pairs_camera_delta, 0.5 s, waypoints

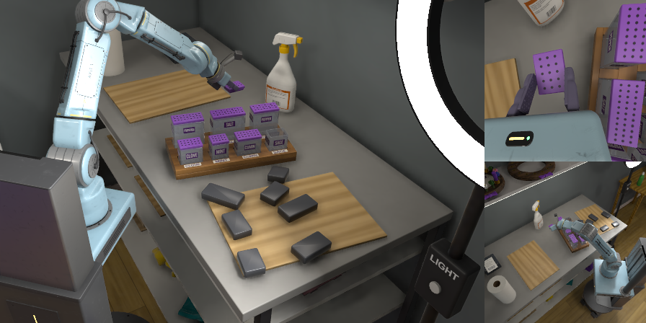R -27 -253 1652, 60 36 71, 51 52 -69, 45. Base. Camera 936, 3 -81 -59

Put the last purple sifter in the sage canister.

position x=+119 y=+103 z=-120 rotation rx=+5.4 ry=+10.8 rz=+6.6 grip=-9 | base forward=+0 left=+0 turn_left=+0.0
